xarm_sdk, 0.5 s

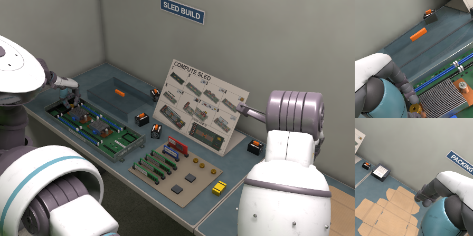R 429 -545 531, 0 0 -100, 100 0 0, 119, tips 21 -14 152, 30 130 154, 6 130 155. L 599 608 60, 0 0 -100, -100 0 0, 4, tips 19 -41 153, 26 -76 155, 9 -55 87. Base. Camera -206 -756 1133, 60 52 -60, 67 -75 2
right.set_servo_cartesian([429.1, -545.3, 531.3, -179.9, 0.1, 90.0])
right.set_gripper_position(850)
right.move_thumb(21.3, -13.6, 151.9)
right.move_index(29.9, 129.6, 153.6)
right.move_middle(5.8, 130.3, 154.5)
left.set_servo_cartesian([598.9, 608.2, 60.1, 179.8, 0.1, -89.8])
left.set_gripper_position(30)
left.move_thumb(18.5, -40.9, 152.8)
left.move_index(26.2, -76.4, 154.6)
left.move_middle(8.7, -54.7, 87.2)
base.move(0.0, 0.0, 0.0)

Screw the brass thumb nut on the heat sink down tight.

right.set_servo_cartesian([429.2, -545.3, 531.5, -179.9, 0.1, 90.0])
right.move_thumb(21.2, -13.5, 151.9)
right.move_index(30.0, 129.5, 153.6)
left.set_servo_cartesian([598.6, 608.5, 59.3, 179.8, 0.1, -89.8])
left.set_gripper_position(0)
left.move_thumb(13.6, -58.6, 150.8)
left.move_index(32.8, -60.9, 150.8)
left.move_middle(8.7, -54.7, 87.3)
base.move(0.1, 0.1, 0.0)
